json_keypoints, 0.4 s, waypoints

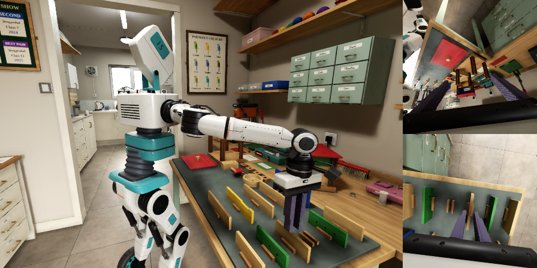R -21 -763 867, 0 0 -100, -85 53 0, 22. L 478 137 1095, 17 -71 -68, 97 23 0, 128. Base. Camera -559 -839 1240, 77 60 -20, 62 -79 0
{"right": {"points": [-21.4, -762.7, 987.0, -3.7, -773.8, 867.0, -39.0, -751.5, 867.0]}, "left": {"points": [458.5, 222.4, 1176.6, 550.5, 154.2, 1094.5, 406.5, 119.9, 1094.9]}, "base": [0.0, 0.0, 0.000]}

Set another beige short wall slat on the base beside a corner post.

{"right": {"points": [-22.0, -761.4, 943.6, -4.3, -772.6, 823.6, -39.6, -750.2, 823.6]}}
